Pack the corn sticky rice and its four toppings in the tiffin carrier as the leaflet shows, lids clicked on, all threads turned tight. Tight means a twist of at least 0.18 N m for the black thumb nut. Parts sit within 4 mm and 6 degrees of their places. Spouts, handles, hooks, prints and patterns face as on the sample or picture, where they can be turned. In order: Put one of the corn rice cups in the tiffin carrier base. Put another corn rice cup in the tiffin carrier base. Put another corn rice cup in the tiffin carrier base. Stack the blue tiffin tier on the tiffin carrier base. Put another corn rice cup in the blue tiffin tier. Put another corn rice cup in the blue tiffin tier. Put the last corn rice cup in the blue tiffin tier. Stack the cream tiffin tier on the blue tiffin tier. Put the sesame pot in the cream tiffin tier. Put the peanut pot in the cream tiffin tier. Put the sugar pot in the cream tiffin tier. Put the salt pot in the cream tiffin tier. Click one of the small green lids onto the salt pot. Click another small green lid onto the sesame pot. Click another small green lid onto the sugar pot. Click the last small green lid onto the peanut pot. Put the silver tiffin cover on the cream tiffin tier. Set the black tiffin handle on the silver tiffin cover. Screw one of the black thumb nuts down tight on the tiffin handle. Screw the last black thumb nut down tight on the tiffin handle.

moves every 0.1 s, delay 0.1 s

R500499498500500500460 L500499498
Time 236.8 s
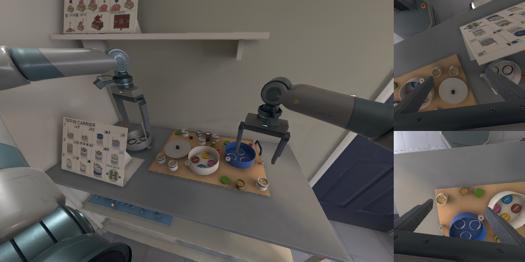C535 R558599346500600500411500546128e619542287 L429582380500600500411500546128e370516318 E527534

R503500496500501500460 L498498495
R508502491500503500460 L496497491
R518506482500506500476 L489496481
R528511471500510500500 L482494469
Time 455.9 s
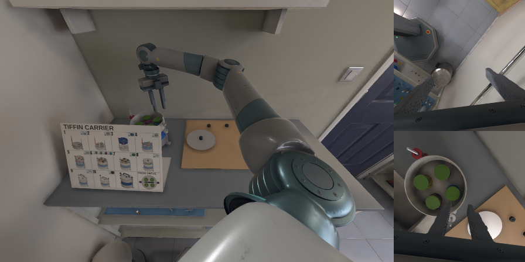C542 R449598403500600500578500562039e530544380 L375570157500600500429500430128e426520092 E455541

R562528505
R561534496500499500500
R559537490500499500500
R557539485
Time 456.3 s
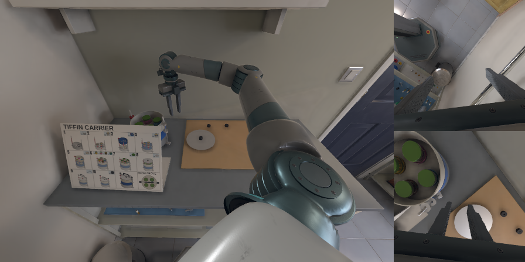C542 R471608407500600500578500563039e549549380 L375570157500600500429500430128e426520092 E455541

R555540482500499500500
R555541481
R554540481
R551538482499499500500
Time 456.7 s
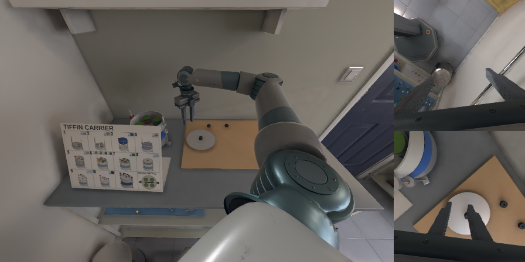C542 R489621402500600501577500564039e568555377 L375570158500600500429500430128e426520092 E455541

R546534484e541505484
R535526487
R525518491
R513509495
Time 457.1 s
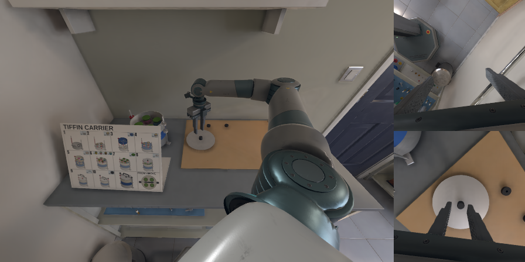C542 R503632397500600500576500565039e583558371 L374570158500600500429500430128e425520092 E455541

R506504497
hold
hold
hold
hold
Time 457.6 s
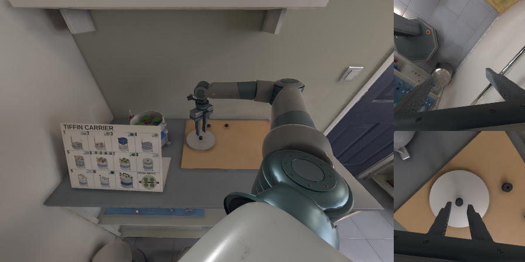C542 R506634396500600500576500565039e586558370 L374570158500600500429500430128e425520092 E455541

hold
hold
R499499499
hold
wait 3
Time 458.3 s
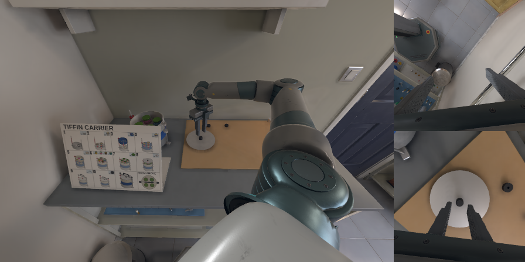C542 R505634396500600500576500565039e586558370 L374570158500600500429500430128e425520092 E455541

R501505499
R501512499
R501522499
R501529500
R501527500
